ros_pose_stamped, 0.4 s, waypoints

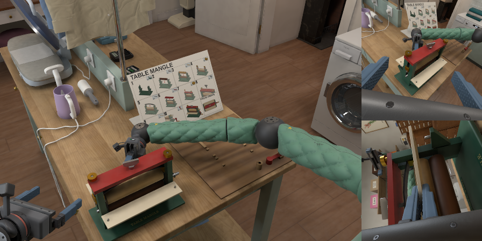R 828 208 126, -67 74 0, 0 0 -100, 5. L 629 471 365, 53 -76 -37, -82 -58 0, 110. Base. Camera 1 536 1032, 64 -45 -62, -58 -81 -1
right_pose: {position: {x: 0.8276, y: 0.2076, z: 0.1262}, orientation: {x: -0.660, y: -0.255, z: 0.254, w: 0.660}}
right_gripper: {position: 0.0052}
left_pose: {position: {x: 0.6294, y: 0.4709, z: 0.3648}, orientation: {x: 0.736, y: -0.381, z: 0.497, w: 0.259}}
left_gripper: {position: 0.1100}
base: {forward: 0.0000, left: 0.0000, turn_left: 0.000}

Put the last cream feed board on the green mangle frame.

right_pose: {position: {x: 0.8274, y: 0.2075, z: 0.1150}, orientation: {x: -0.659, y: -0.255, z: 0.254, w: 0.660}}
right_gripper: {position: 0.0002}
left_pose: {position: {x: 0.6294, y: 0.4707, z: 0.3646}, orientation: {x: 0.736, y: -0.381, z: 0.497, w: 0.258}}
